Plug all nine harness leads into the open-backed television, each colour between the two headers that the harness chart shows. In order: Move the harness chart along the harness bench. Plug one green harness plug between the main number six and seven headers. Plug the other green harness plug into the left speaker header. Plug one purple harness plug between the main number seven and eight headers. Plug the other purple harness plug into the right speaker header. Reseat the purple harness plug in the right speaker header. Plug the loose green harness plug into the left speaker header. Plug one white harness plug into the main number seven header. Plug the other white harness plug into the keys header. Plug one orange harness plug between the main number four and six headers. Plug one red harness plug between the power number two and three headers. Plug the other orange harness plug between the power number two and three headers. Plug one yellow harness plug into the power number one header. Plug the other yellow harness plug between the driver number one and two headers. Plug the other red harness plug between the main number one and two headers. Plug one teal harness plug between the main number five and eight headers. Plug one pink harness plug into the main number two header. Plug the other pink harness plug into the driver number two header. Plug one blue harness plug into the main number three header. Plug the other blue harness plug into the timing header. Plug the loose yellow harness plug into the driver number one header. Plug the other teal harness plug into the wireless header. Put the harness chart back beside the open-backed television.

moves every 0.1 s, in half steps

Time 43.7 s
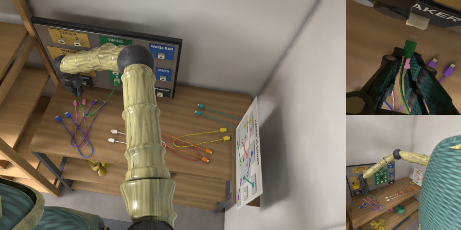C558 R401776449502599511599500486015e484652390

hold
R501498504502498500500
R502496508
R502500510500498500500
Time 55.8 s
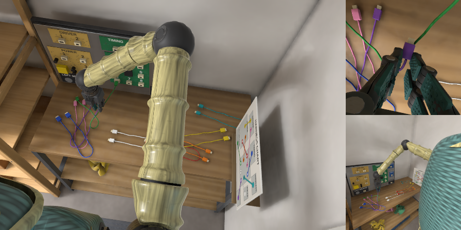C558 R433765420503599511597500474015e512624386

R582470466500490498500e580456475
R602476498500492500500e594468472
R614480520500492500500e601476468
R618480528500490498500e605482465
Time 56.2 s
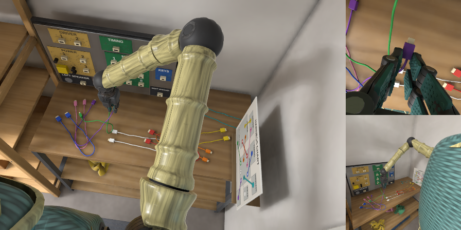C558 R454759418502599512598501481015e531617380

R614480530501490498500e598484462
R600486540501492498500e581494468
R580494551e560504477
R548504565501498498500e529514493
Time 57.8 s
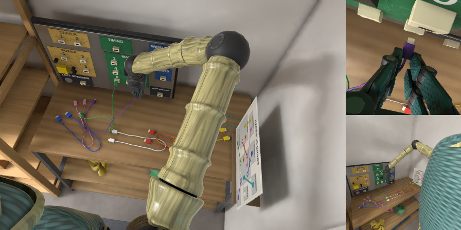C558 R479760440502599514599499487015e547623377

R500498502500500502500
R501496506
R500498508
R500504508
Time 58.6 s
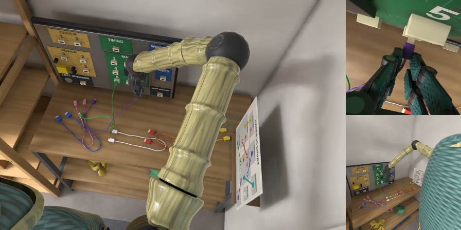C558 R480760443501599514599500487015e547624377

R499502502
R495502505
R497502505
R501500506
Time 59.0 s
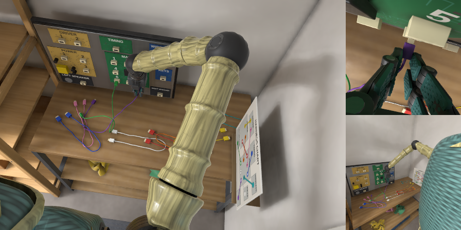C558 R479760443502599514599500486015e547624377

R502500510e508504498
R501498514502500500500
R501502514
R501504514
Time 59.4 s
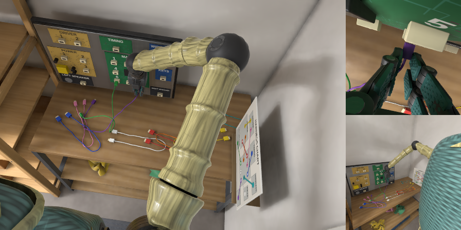C558 R480760444502599513599500487015e547625377

hold
R502502508
R502502508
hold
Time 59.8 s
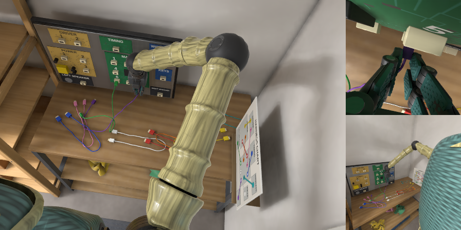C558 R480760444502599513599500487015e547625377

hold
R500502502
R500502498
hold
R500500498
hold
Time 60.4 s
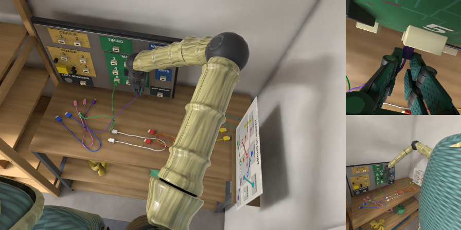C558 R480760444502599514599500487015e547625377

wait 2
R500500500502500500512
hold
R498500500500500500500
hold
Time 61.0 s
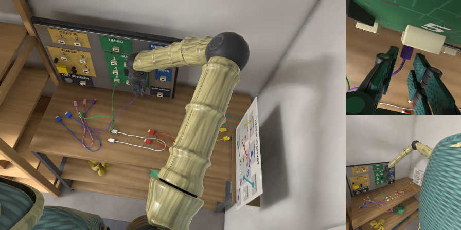C558 R480760444502599515599500487027e547625377

R500502498
R498494492
R498484482
R494476466
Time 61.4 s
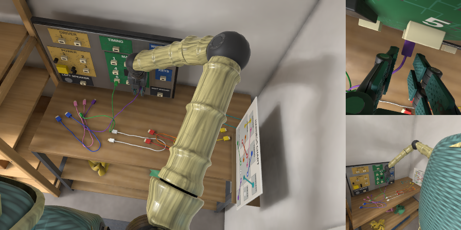C558 R480758443502599515599500487027e548623376

R492474450e518468481
R484480424e516464480
R473494406500502500505e503464485
R443508425498504500500e466478506
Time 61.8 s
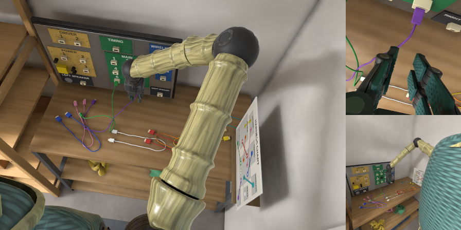C558 R477754430501599515599501487027e550616373

R412522457496506501511e432498526
R389532483494508499500e408514538
R380538496494508499505e401530542
R378536498494510501500e400532538
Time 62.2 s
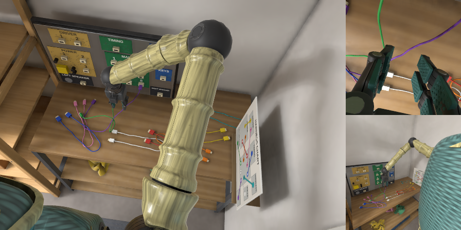C558 R454760422502599512598500481044e531619381

R380536498497510503506e401532532
R380534498497510503500e401534526
R383536499496508501505e407542522
R393538509496508501500
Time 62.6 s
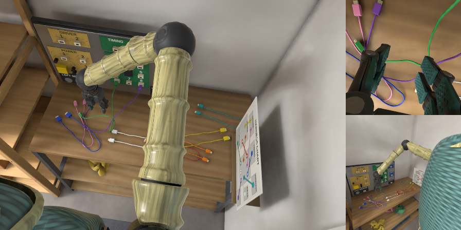C558 R432766421502600508597500474053e509628387

R412538521499508502500
R447540545499504502500e457548510
R478540565e482556510
R501536566e499544506
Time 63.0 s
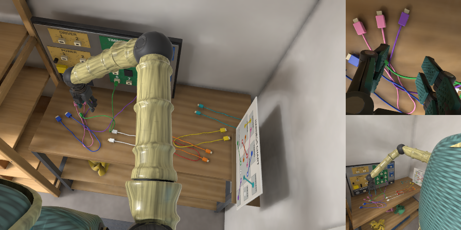C558 R416775430502600506596499470055e497640390

R508526552e501530504
R506514527e502512501
R502504510e504496499
Re506492499
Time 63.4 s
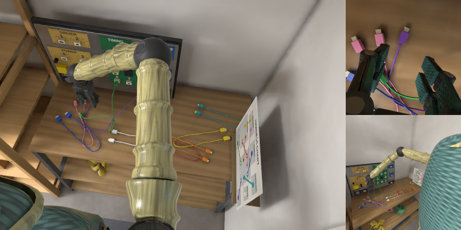C558 R416779437502600506596500471055e497645390

hold
R500504502500502500469
R497520507502506500500
R493538512504510499500
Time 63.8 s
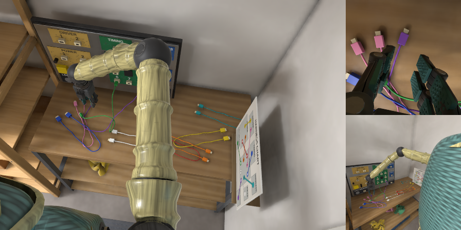C558 R417779438502600506595500470039e496646390

R491546514504512499500
R493544514502512500500e482532502
R496534509502508500500
R499528502
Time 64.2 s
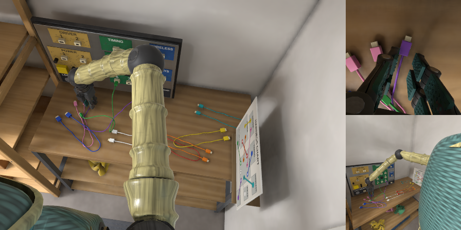C558 R415789441503600508592500461024e491653391

R498522500
R500522498500500500496
R498514500
R499506502
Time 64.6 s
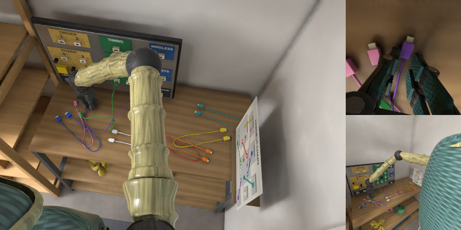C558 R415792441503600508592500461020e490656391

hold
hold
R498504500502500500490
R498504500502500500490
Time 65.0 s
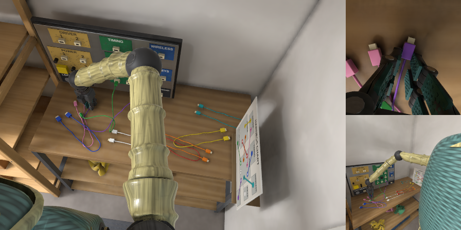C558 R415792441503600508592500461017e489656391

R500504500500500500492
R500504500500500500492
R500504500500500500492
hold
hold
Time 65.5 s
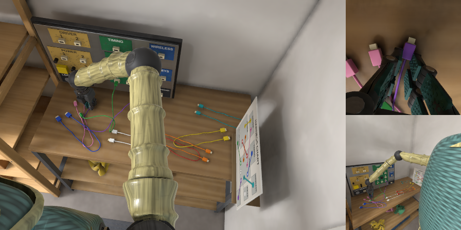C558 R415792441503600508592500461015e489656391

R500488500
R501468498e516466498
R505438488e526444498
R513422476500498500500e536428496
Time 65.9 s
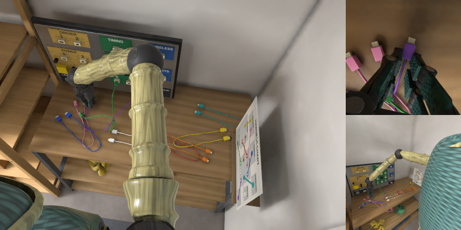C558 R415786440503600508592500461015e492650391

R525414457500494500500e545412491
R540420435500492500500e554402485
R557436421500492500500e565406480
R572456415498492499500e571422479
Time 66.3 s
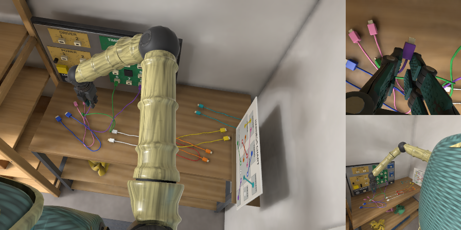C558 R424769427502599510594501466015e503630388

R584472422498492499500e577436478
R592482439498490499500e581450477
R604496463498490499500e591472478
R614506485500492498500e595482477
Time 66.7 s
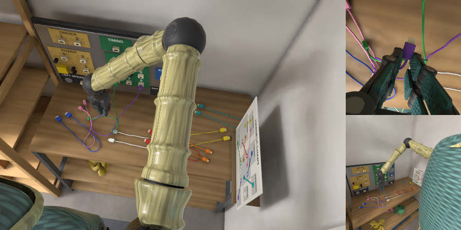C558 R443764415502599510596501473015e520620383

R622514502500492498500e595490475
R624516510500492498500e598496473
R622518512500492500500e598502471
R625518514500492500500e595500465
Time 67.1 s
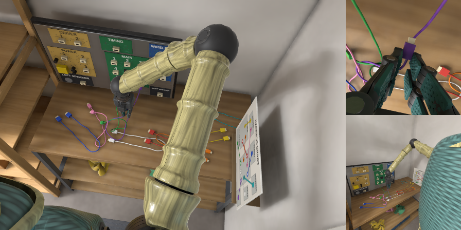C558 R466766416502599510597501478015e541620378

R625518514501492498500e590506464
R621518515501492498500e589506460
R608518524500492498500e574510466
R587516537500494498500e556514474
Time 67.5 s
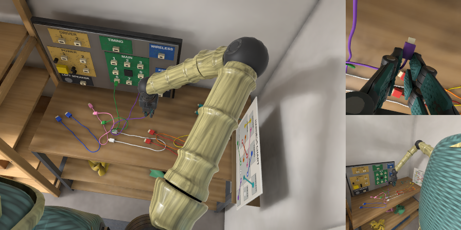C558 R495770420501599510599501485015e560623371

R555516559e527520492
R527518572
R510524561
R504526542
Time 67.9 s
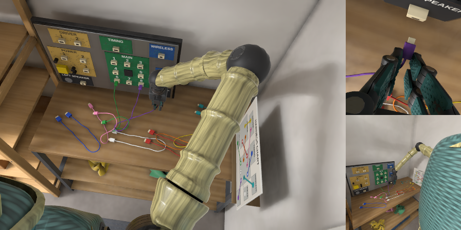C558 R504774433502600510599500486015e562629372

R503518520
hold
hold
hold
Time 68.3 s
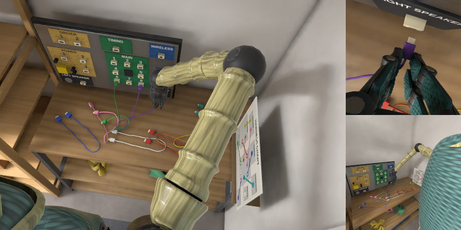C558 R504776436502599511599500486015e560631373

hold
hold
hold
hold
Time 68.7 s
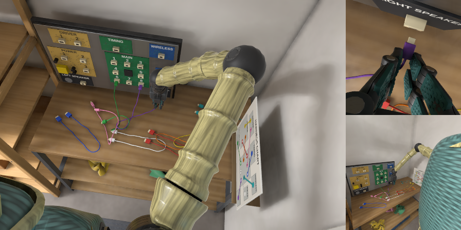C558 R504776436502599511599500486015e560631373

hold
hold
hold
hold
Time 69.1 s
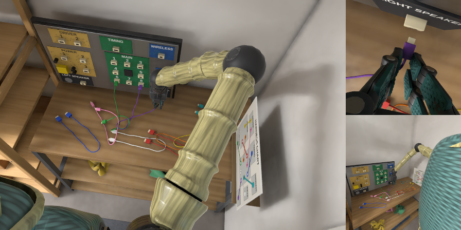C558 R504776436502599511599500486015e560631373

hold
hold
hold
hold
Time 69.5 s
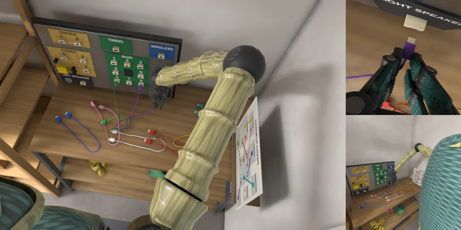C558 R504776436502599511599500486015e560631373

hold
hold
R497498507500498502500
R499496513
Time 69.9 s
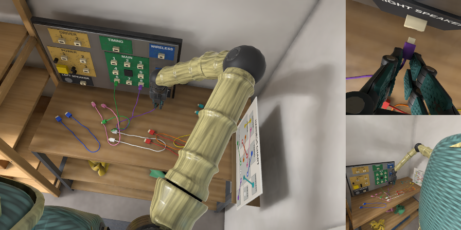C558 R504776436501599511599500486015e560631373

R499498513
R498502511
R497506507
R499506504
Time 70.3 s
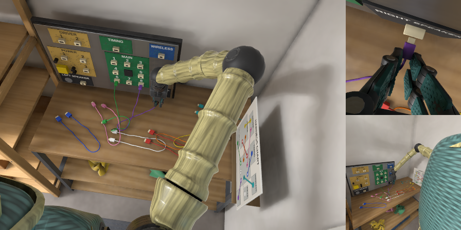C558 R504776439501599511599501487015e560632373

R501504504
R503500503
R500500502
R497500503502500500500
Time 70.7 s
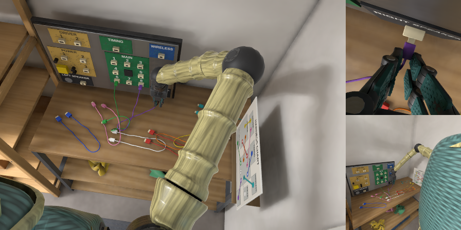C558 R504777439501599510599501487015e560633373

hold
R499500506
R502498508
R501498512e505498497
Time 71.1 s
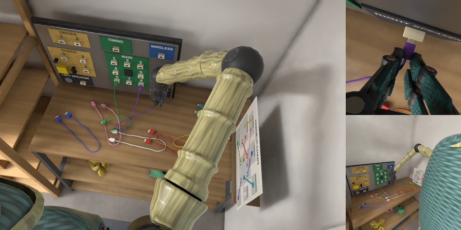C558 R504777440501599510599501487015e560633373

R501500514504500499500e505498497
R501502514
hold
R500500510
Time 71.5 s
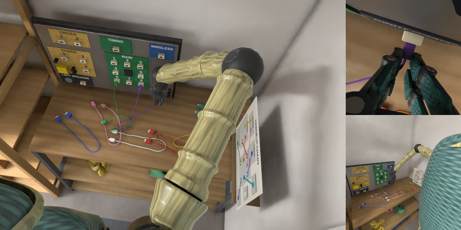C558 R504777441501599511599501487015e560634374

hold
hold
R500500502
R500498498
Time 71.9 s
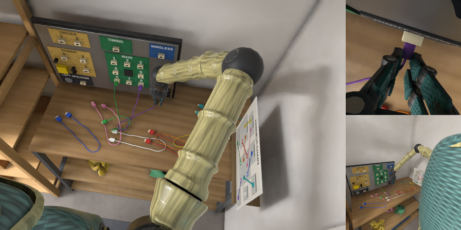C558 R504777441501599511599501487015e560634374

hold
hold
hold
R498498500502500500512
hold
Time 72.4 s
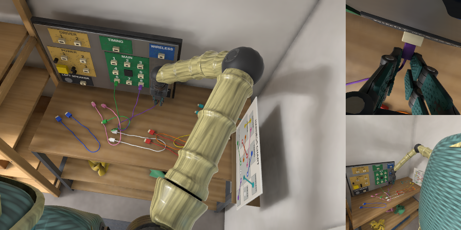C558 R504777441501599511599501487017e560633374

R500500500
hold
R500502498
R498492492
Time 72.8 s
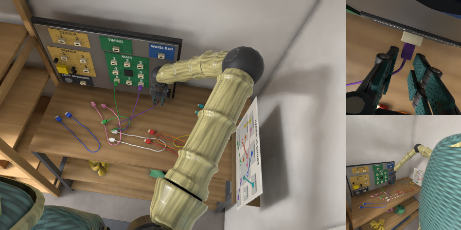C558 R504776441501599512599501487027e560633373

R496484482
R495476468
R493474452e518464479
R487482427e518466479
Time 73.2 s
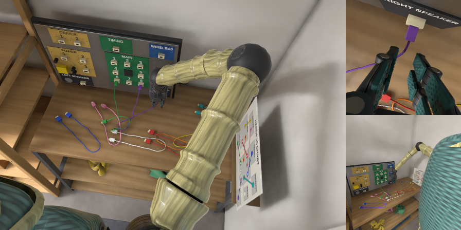C558 R504772435501599512599501487027e562627371

R478492409498498499515e510466483
R456484420496490499500e490468494
R433472442493484497534e478466501
R411462464491478498500e460470512
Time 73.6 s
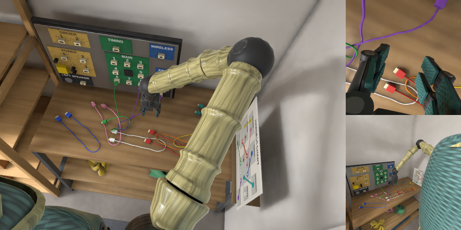C558 R492766417501600510600499496063e561621369

R403464474487474497528e451476518
R396472479487472499500e440488524
R396488479487472499528e437500529
R394506480487472499500e430514535
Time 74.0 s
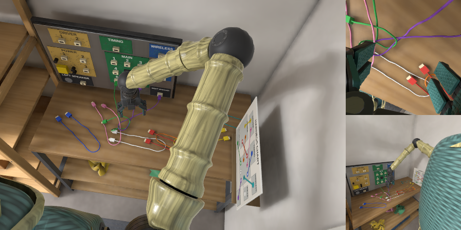C558 R471761412502600501599498516101e548618375

R397518481490474500519e430524535
R413522482492480502500e443524528
R437516486494486501500
R470508493496492501500
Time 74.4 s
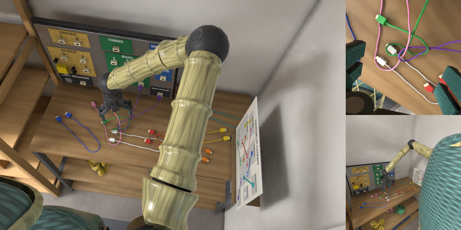C558 R454765409502600496595499530112e534623381

R491504498
hold
hold
hold
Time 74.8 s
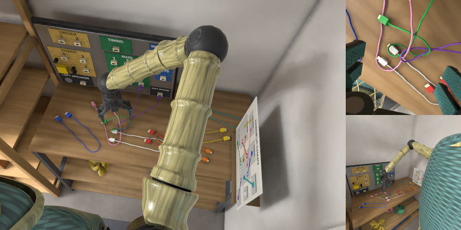C558 R454765409502600495595500530112e533624382

hold
R505516478492508500469
R512532454481516498460
R519550434470524495460e516546506
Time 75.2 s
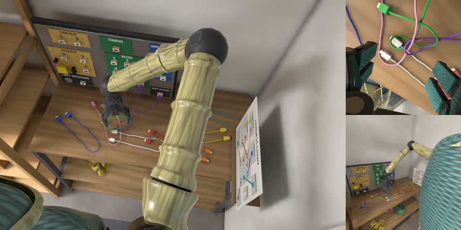C558 R456769403502599486597501522075e534626382

R521562425466526494460e516558508
R515570443476520495460e507558511
R506566474489510496464e495548512
R500560492
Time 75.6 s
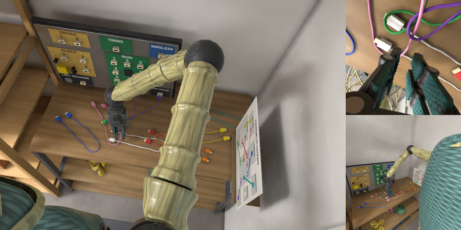C558 R459783393503596471599500510021e535639385

R498552499
R498540500
R500528500500500500480
R502514500
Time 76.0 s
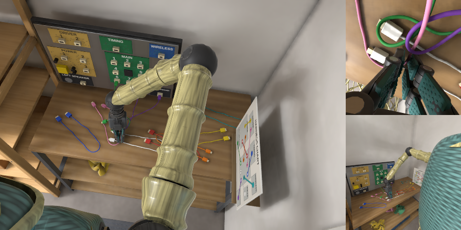C558 R458790393503595470599500510009e531645386

hold
R500502500
hold
hold
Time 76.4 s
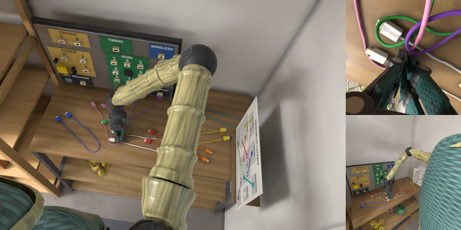C558 R459791393503596471599500510003e531645387

hold
hold
hold
R498484484e513484495
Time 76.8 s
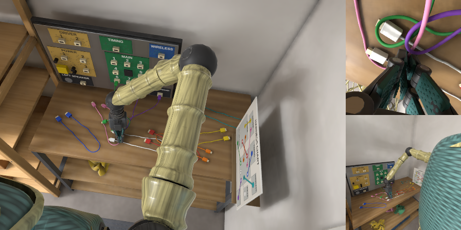C558 R459790393503595470599500510003e531645387

R496468466
R495470454
R493480446
R493492438e499476496
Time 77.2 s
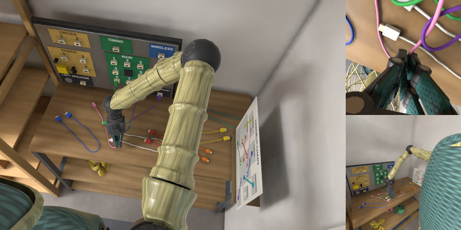C558 R458784382503596471599500510003e532639385

R493498434e493480497
R494500430e489482498
R494500430e490482500
R492500432e486482501
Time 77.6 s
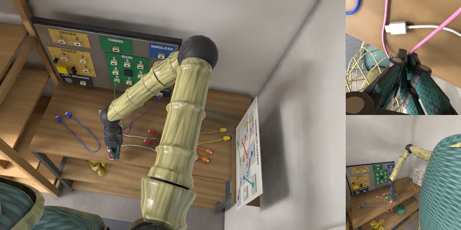C558 R457784367503596471599500510003e530636385

R493500434e478482501
R494502432e478484501
R494500430e476488502
R494500430e472488503
